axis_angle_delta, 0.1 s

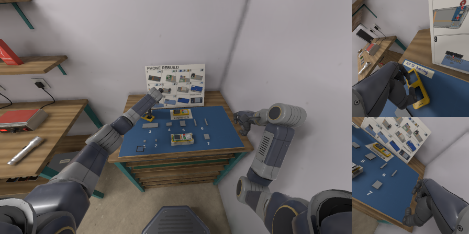R 469 -316 146, 0 1 -100, 100 6 0, 25, tips 16 19 107, 16 75 107, 6 43 74, -10 40 66, -21 39 59. L 679 191 39, 0 0 -100, -47 -88 0, 11, tips 17 -28 106, 18 -65 108, 6 -43 74, -10 -40 66, -21 -39 60. Base. Camera 114 -2 607, 69 -1 -72, -2 -100 0

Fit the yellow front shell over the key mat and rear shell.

right position: 0.0 0.0 0.0; gripper: 2.5; thumb: 0.0 0.0 0.0; index: 0.0 0.0 0.0; middle: 0.0 0.0 0.0; ring: 0.0 0.0 0.0; little: 0.0 -0.1 0.0
left position: -0.1 0.1 -1.2; gripper: 1.1; thumb: 0.0 0.0 0.1; index: 0.0 -0.1 0.0; middle: 0.0 0.0 0.0; ring: 0.0 0.0 0.0; little: 0.1 0.0 0.0
base: 0.0 0.0 0.0
